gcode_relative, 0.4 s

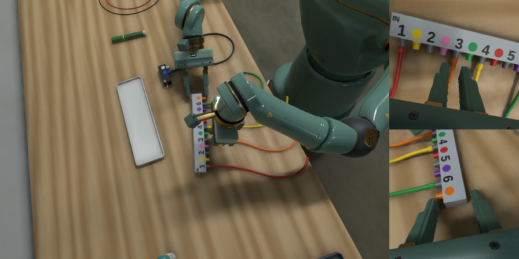R 685 -22 20, 37 70 -61, 88 -47 0, 44. L 720 133 42, 23 -12 -96, -47 -88 0, 14. Camera 827 349 676, -10 -38 -92, -86 50 -11

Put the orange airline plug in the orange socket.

T1 G91 G1 X0.7 Y-0.4 Z8.1
T2 G91 G1 X0.0 Y-0.1 Z0.0
